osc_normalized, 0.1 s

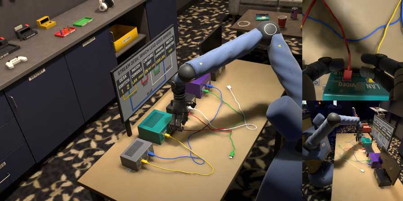R 662 94 865, -6 8 -99, -42 90 10, 31, tips 0 -28 159, 15 25 160, -15 26 160. Base. Camera -437 959 2022, 69 -44 -57, -61 -78 -13

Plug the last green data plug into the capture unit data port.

[-0.125, -0.036, 0.010, 0.002, -0.004, 0.166, 0.60, 0.000, 0.000, 0.000, 0.000, 0.000, 0.000, 0.000, 0.000, 0.000, 0.000, 0.000, 0.000]
